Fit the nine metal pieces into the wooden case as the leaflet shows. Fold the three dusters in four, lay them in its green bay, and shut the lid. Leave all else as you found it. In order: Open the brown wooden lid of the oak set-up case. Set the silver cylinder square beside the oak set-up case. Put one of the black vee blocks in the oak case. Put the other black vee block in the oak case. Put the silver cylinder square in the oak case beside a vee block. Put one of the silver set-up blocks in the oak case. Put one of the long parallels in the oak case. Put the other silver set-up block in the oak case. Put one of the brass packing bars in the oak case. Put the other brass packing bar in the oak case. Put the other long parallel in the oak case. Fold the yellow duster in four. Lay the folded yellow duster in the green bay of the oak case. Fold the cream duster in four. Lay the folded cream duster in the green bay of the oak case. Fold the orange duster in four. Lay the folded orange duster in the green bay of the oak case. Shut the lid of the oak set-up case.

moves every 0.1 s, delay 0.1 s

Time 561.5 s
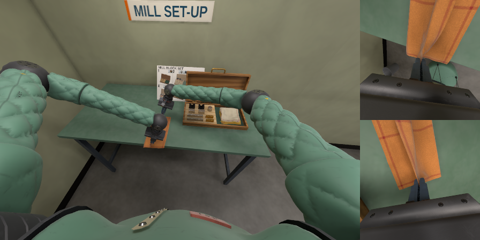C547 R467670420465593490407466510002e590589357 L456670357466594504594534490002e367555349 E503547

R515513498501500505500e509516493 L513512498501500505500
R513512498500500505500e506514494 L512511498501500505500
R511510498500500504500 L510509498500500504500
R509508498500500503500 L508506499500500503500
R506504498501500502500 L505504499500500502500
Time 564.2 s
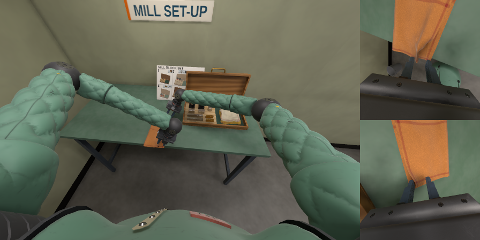C547 R478675421455589491411456510030e601596352 L469673356457590505590543491030e385559359 E503547

R514474495500503498500 L507475498500505499500e503486501
R513476490499506496504 L501481499500509498503e494487498
R510483484499509494500 L495488499501512497500e487491495
R508483484499511492507e501491502 L493489501501514496503e485489493
R507487480499512491500e502482504 L491492500501515496500
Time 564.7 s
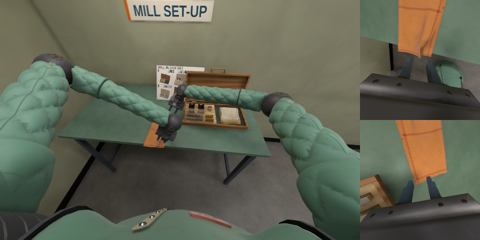C547 R483665417460592495410462519037e609588352 L470664356461591512589541478035e383552359 E503547

R507490479499512491500e502480505 L491494500501515496500
R508487480499512492500 L491494500501515496500
R508488479498512492505 L491493500501515496503
R509488479498512491500 L491493499501515496500
R508488479498511491500 L491493499501515496500e474499484
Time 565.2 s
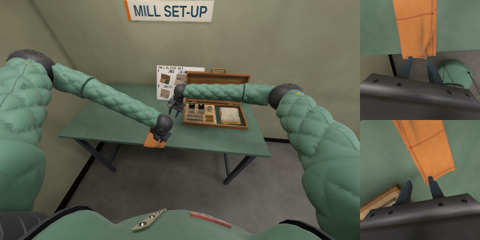C547 R487659407474597500411476540042e613578353 L465660357473594522583534455038e373547353 E503547

R507488478499511492500 L491494499502515496500e471503482
R507487478499512492505 L491494499502515495503e467507478
R507488478498512491500 L491493499501514495500e469507477
R507489479498512491500 L491493499501515496500e469507476
R507490478499511491500 L492493499501515496500e471506476
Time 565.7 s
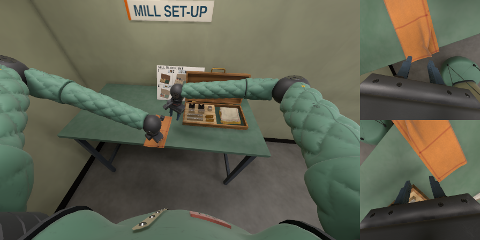C547 R491653396489599501419491558047e613570354 L460657357488595530571529436041e357548343 E503547

R507493477499511492503 L492494499501515496504e471509474
R505492478501511497500 L492493499501515496500e472504474
R503495478504511502500 L492494498501515496500e473506473
R501497478507511505500 L492494498502515496500
R499498478508510506500 L493495497502515495503
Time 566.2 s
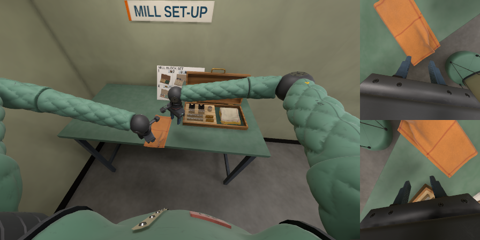C547 R493651385495600505432493573050e615566354 L456655357503595532553526419045e342550329 E503547

R498499478508510506500e510507495 L493496497501515495500e477505473
R498501477508510507503e510510494 L492497497501515496500e476512471
R498501478508510507500e509512494 L492498496502514497500
R499502478508510507500 L492499495504513497500
R499502478508510506500 L493499496507512498500
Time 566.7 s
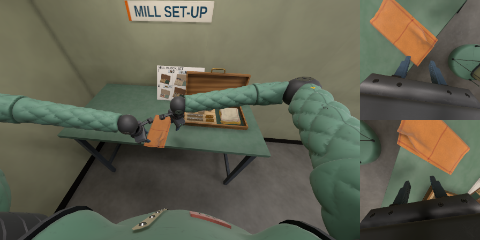C547 R492651375486597522449474582053e621569351 L452654356519593532532526409048e330553314 E503547

R499502478508510506500 L493500497510510500503
R499501478508510507500 L493500496512510501500
R498502477508510507500 L493501496513509502500e489513481
R498501478508510507500 L493502496513509502500
R497502478509510506503 L493503495513509501500
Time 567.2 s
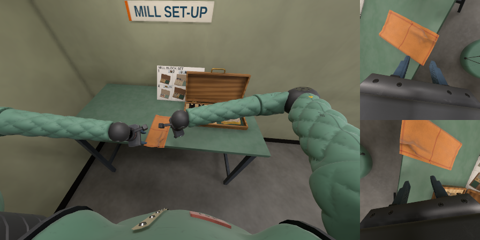C547 R491652364481590538468458585053e625578348 L447654355525585546515543411051e322557303 E503547

R497502480509510506500 L494503494513509501500
R495504480509509507500 L494504494513509501503
R494505483510506506500 L494504494513510501500e491511478
R493505485511503504500e489520499 L494504494512509501500e491511477
R491506486513500503500e487517500 L494504494512509501500e492509481
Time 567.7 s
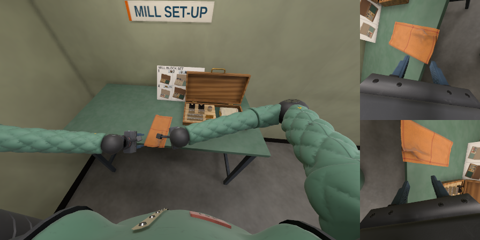C547 R488655355478580555485441580056e623592346 L444657353532574559499562422054e317562291 E503547

R490507487514498503500e486517500 L494504494513509501500
R488509488515498502500 L495505494513509501500
R488509490514498502500 L496505494513509501500
R486510489514497502500 L497505495513510501500
R487509490515497502500 L497505495513510501500
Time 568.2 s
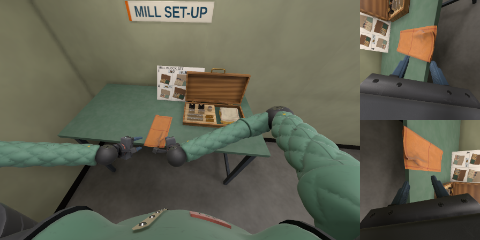C547 R482659350473564572486423563056e616602346 L441660351541560568487578439054e313566280 E503547

R486509490515497502500 L498506496512509501500
R487510490515498502500e479517501 L498509496513507500500
R488510492514498502500 L497514497514504498500
R490512493514497502500 L498520497514503496500
R491518496514498503500 L500523499515502495500
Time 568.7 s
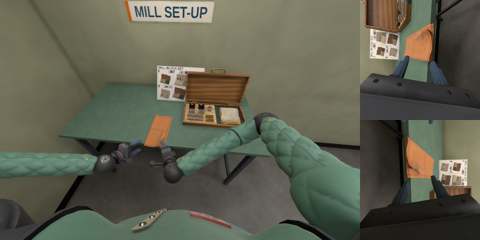C547 R475665346468542585487409540056e606611346 L439666349550543575481590461054e312571275 E503547

R493524499514499505500e486520494 L503523500515501494500e511525519
R496524502512499505500e488517494 L504520501513501495500
R498523503510499504500e490515494 L504518501511501496500
R500517503508500503500e493511496 L503513501508501497500
R500512501506500502500 L502509499506500498500
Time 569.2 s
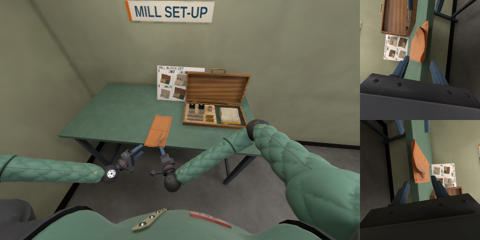C547 R472677346464521591493402520056e600620342 L440677350555522581488598482054e317582282 E503547

R500505500 L501503499504500499500
hold
L501498499500500500500
R501499499
hold
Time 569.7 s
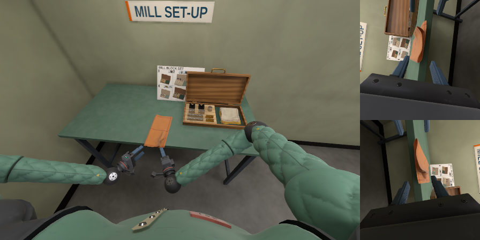C547 R472679347464517591494401516056e599623342 L440679350555517581490599486054e319586284 E503547

hold
R500499500
L500499500
hold
R501499499
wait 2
L501494500498500501500
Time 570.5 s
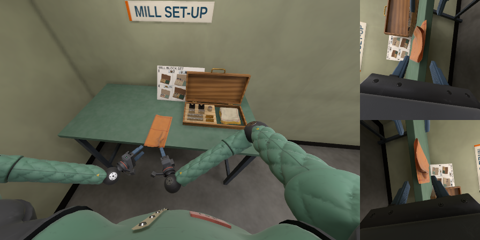C547 R472679347464517591494402516056e599623342 L440679350555517581490599486054e319586284 E503547

L501489500496500502491
L501483501494500504500
L501479502492500506480
L501474504490499507500
L502472506488499508491
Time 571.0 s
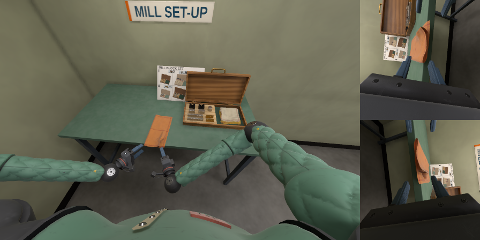C547 R472679347464517591494402516056e599623342 L440674351554527580485596478035e316580281 E503547

L505477510487499508500
L509484515487499508494e502482517
L512491521487498508500e510487532
L514497525487498508494e514488541
L515501527487498508500e519487548
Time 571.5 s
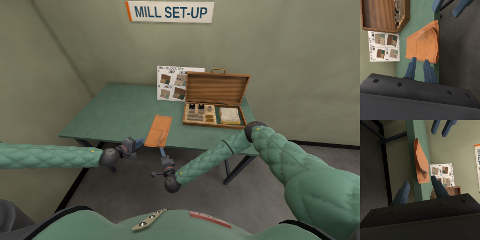C547 R472679347464517591494402516056e599623342 L443664358547551572473586457020e316571284 E503547

L514501527487497508495e521487548
L514501527486497509500e524484550
L514501526486497509492e524485547
L515501527487497509500e528488547
L514505524487497508500e526495540
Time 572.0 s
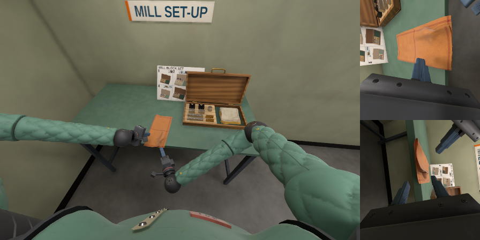C547 R472679346464517591494402516056e599623341 L450665372535572559464569437000e326564307 E503547

L512512522490498505500
L509519519494499503500
L506522514
L504521509
L503516505
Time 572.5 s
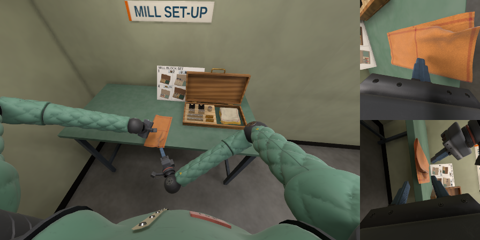C547 R471680346464517591494402516056e598623341 L454673383527583549460556427000e336564322 E503547

L502512503
L502505501
hold
hold
hold
L501499499
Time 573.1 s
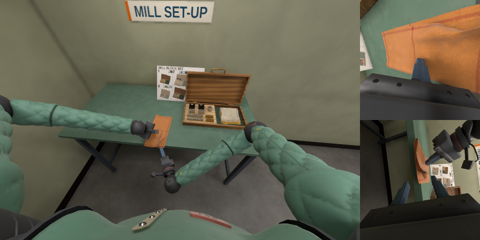C547 R471680346464517591494402516056e598623341 L455679385527583549460556427000e338568324 E503547

hold
L501500499
hold
L501500499
hold
L501500499
hold
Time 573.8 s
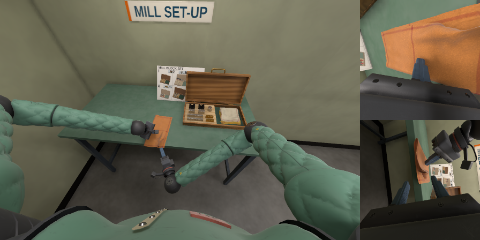C547 R471680346464517591494402516056e598623341 L455680386527583549460556427000e339568324 E503547

L501500499
hold
L501500496
L500500492
L499500488
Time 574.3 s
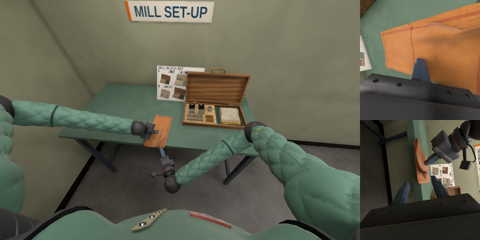C547 R471680346464517591494402516056e598623341 L455680385527583549460556427000e339569324 E503547

L499500487
L500500487
L500500488
L499500488
L499500488
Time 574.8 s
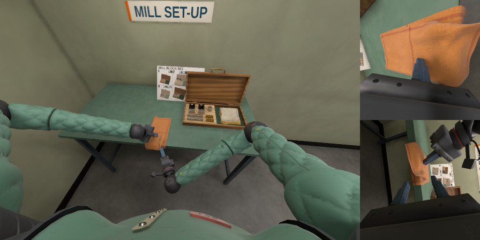C547 R471680346464517591494402516056e598623341 L455680380527583549460556427000e337570321 E503547

L499500487
L500500487
L500500487
L500500487
L499500487
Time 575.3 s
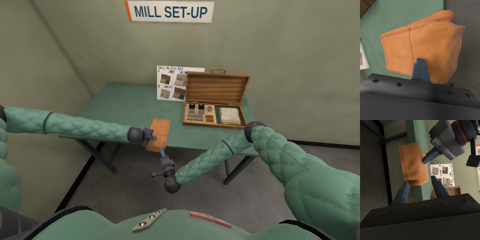C547 R471680346464517591494402516056e598623341 L454680374527583549460556427000e334571318 E503547

L499500487
L499500487
L499500487
L500500487
L500500487
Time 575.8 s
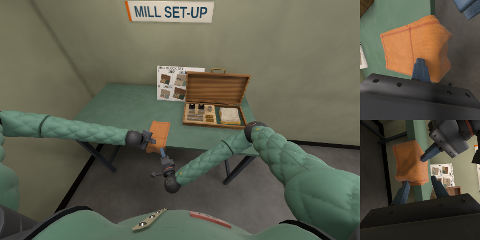C547 R471680346464517591494402516056e598623341 L453680368527583549460556427000e332573315 E503547

L500500490
L500500494
hold
hold
hold
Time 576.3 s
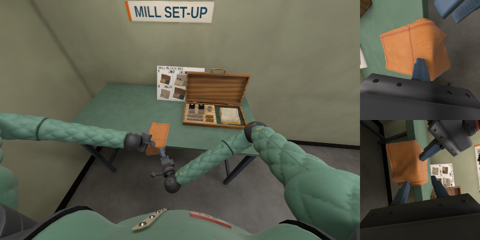C547 R471680346464517591494402516056e598623341 L453680365527583549460556427000e331574314 E503547

hold
hold
hold
hold
hold
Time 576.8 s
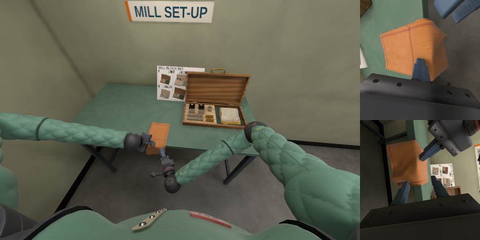C547 R471680346464517591494402516056e598623341 L453680365527583549460556427000e331573314 E503547

hold
hold
hold
hold
hold
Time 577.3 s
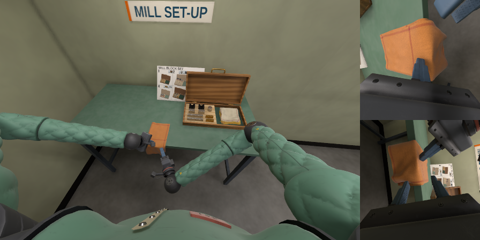C547 R471680346464517591494402516056e598623341 L453680365527583549460556427000e331573314 E503547

hold
hold
hold
hold
hold
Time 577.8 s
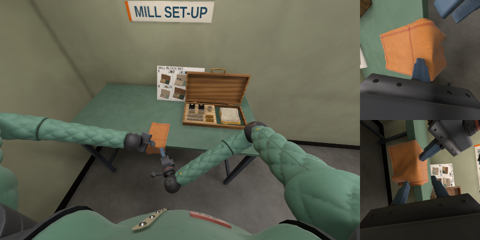C547 R471680346464517591494402516056e598623341 L453680365527583549460556427000e331573314 E503547

L501500503
L501500507
L501500510
L502500510
L502500509
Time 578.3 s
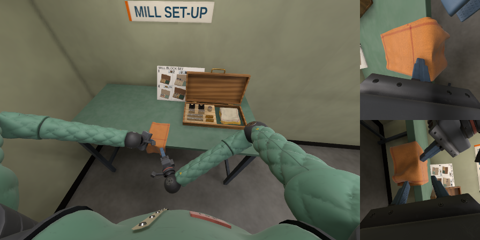C547 R471680347464517591494402516056e598623341 L453680367527583549460556427000e332573315 E503547

L502500509
L502500510
L502500510
L502500510
L502500510
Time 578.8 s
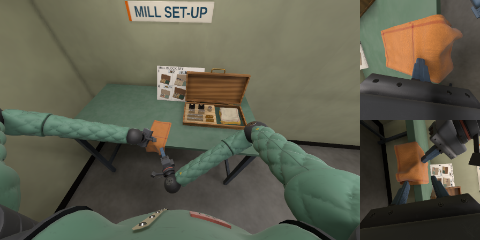C547 R471680346464517591494402516056e598623341 L454680372527583549460556427000e334573317 E503547

L502500510
L502500510
L502500510
L502500510
L502500510
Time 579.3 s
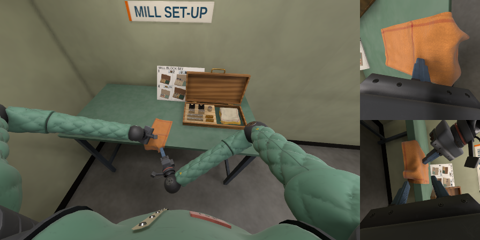C547 R471680346464517591494402516056e598623341 L455680378527583549460556427000e335572319 E503547

L502499510
L502500510
L502500510
hold
L501499502
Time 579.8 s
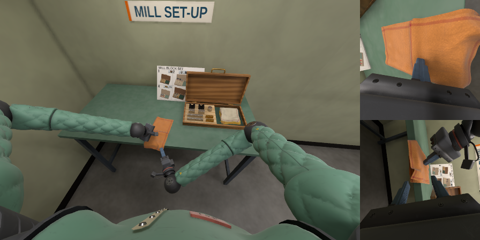C547 R471680346464517591494402516056e598623341 L455680383527583549460556427000e337571322 E503547

hold
hold
hold
hold
hold
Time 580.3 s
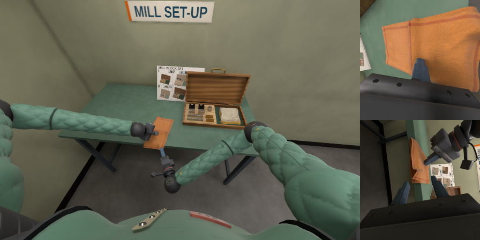C547 R471680346464517591494402516056e598623341 L455680383527583549460556427000e337571322 E503547

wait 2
L501500500
L501500501500498501500
L501500501500496501500
L501500502500496500500
L501500502500497500500
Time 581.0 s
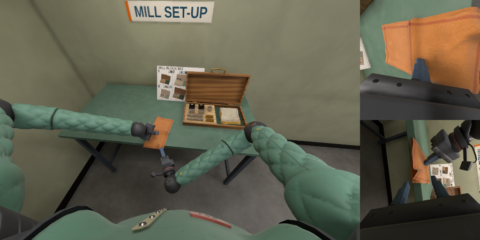C547 R471680346464517591494402516056e598623341 L455680384525583550462556426000e338572323 E503547

L501500502500497500500
L502500501500496500500
L502500501500496500500
L502500501500497500500
L501500501
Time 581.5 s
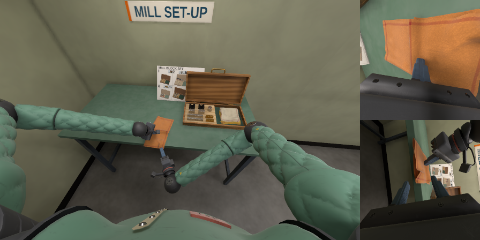C547 R471680346464517591494402516056e598623341 L455680385523583551467556424000e338573323 E503547

hold
hold
L501494498
L501489496
L500481494
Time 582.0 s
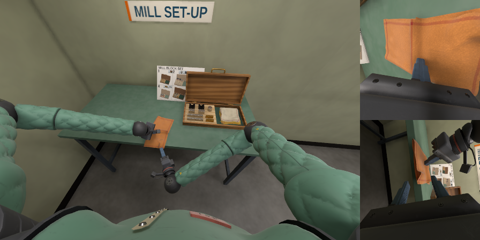C547 R471680346464517591494402516056e598623341 L455679385522583551468556423000e338573323 E503547

L498476491501500500515
L494473484505502498500
L489474477509504495530
L486476472511505493500
L486481471512505493508
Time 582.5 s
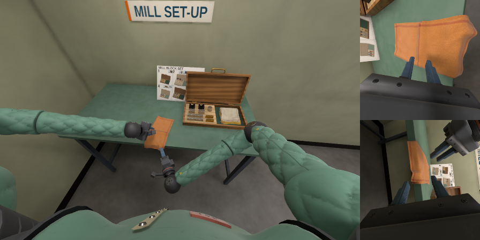C547 R471680346463517591494402516056e598623341 L451668378527577557468563430030e330570313 E503547

L487488469512505493500e476505456
L487494466512505492508e477506453
L487498466512504492500e480507454
L486500465511504492507
L486502466512504492500
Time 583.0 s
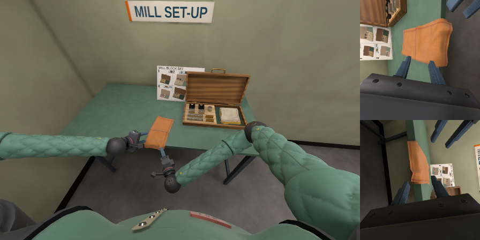C547 R472680347464517591494402516056e599623341 L445664362542559569473580447052e318573289 E503547

L487504468512504493503
L491509475512503493500
L495514482513502493500
L499519492513502494500
L501523498513501494500
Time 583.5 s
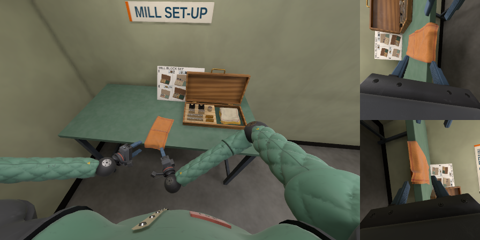C547 R472680347464517591494402516056e599623342 L439669350552538577482592467056e313577273 E503547

L503523500513501494500
L503519499511501495500
L502514499508500497500e508517512
L502508499506500498500
L502504499
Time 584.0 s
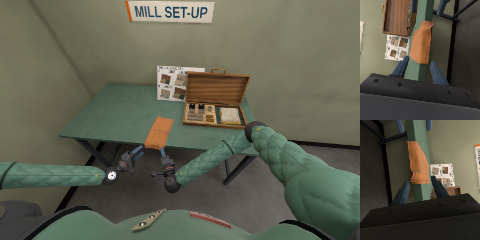C547 R472680347464517591494402516056e599623341 L440679350555519581489598484056e317588276 E503547

hold
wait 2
R501499500 L501499500
R501500501 L502500502
R500501503 L502500503
R500502504 L503501504
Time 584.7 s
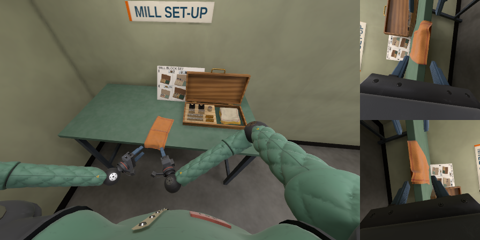C547 R472680347464517591494402516056e599623342 L440680350555517582490599486056e318590278 E503547

R500502504 L503501504
R501502503 L503501504
R501502503 L502501504
R500502504 L502501504
R500501504 L503501504
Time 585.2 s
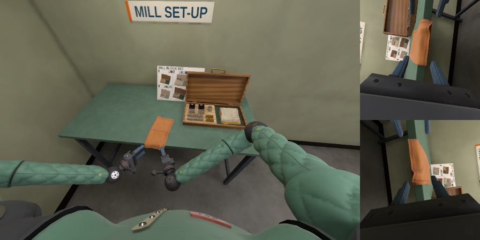C547 R471681350464517591494402516056e599623341 L441681353555517582490599486056e318591279 E503547

R500501504 L503501504499500500500
R500501504 L504501503
R499500504e496497503 L504500503
R499500504e496497503 L504500504
R499500505e496497502 L504499505
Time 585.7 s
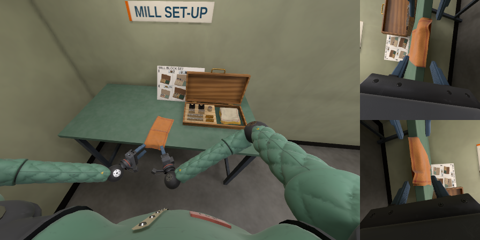C547 R471683352464517591494402516056e599623342 L442683355555518581490598485056e319593281 E503547

R499500505e497498502 L504499504
R498499505 L504499504
R499499504 L504500504
R499499504 L504499504
R499500504 L504499504
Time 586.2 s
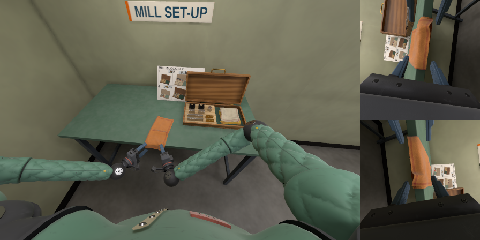C547 R470683355464517591494402516056e598622342 L444683358555518581490598485056e321594283 E503547

R498500504 L504499504
R499499504 L505499504
R499499505 L505499504
R499499504 L504499504
R499499503 L503499503
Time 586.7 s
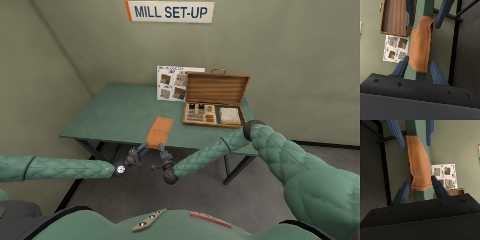C547 R469684358464517591494402516056e597621343 L446684360555518581490598485056e322595285 E503547

R500499502 L503499502
R500499501 L502499500
hold
hold
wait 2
R501497498 L501497499501500500500
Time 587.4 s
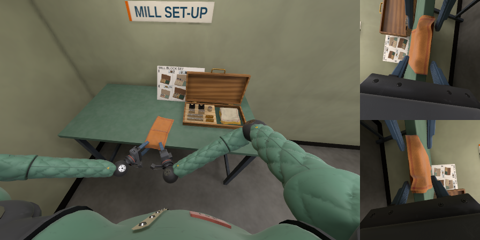C547 R468684359464517591494402516056e597621343 L446684361555518581490598485056e322596286 E503547

R501496498500500500497 L501496498501500500497
R501495497 L500495497
R501496497 L500495496
R501496496500500501497e497498502 L501496496500500500496
R500496495500500501494 L501496495500500500494
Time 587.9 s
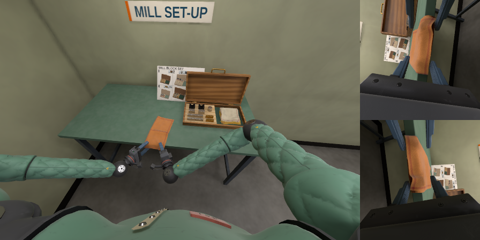C547 R468683358464518591494402516050e597621343 L446683361555517582490598486050e322595285 E503547

R500496495 L501496495
R501496494500500500497 L500496494500500500497
R501496495 L501496495
R501496495501500500497 L501496496501500500497
R500496497 L501495497e500497504
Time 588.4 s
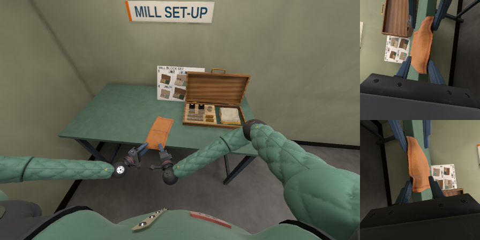C547 R468681356463517591494402516041e597621343 L446681359555517582490598486041e321595284 E503547

R501496498500500500500 L501495497
R501496499
hold
hold
hold
R500498498500500500497 L501498499499501500497
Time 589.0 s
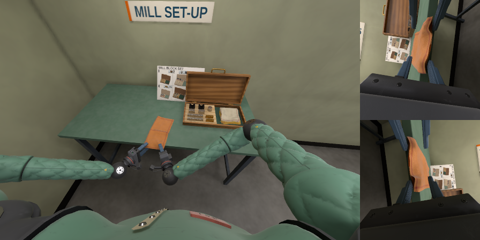C547 R468680356463517591494402516041e597621343 L446680358555517582490599486041e321594284 E503547

R500497498500500499495 L501497498499501500495
R500496498 L500495498
R500495498501500500497 L500495498
R501495498 L501495499
R501496499500500500497 L501496500500500500494
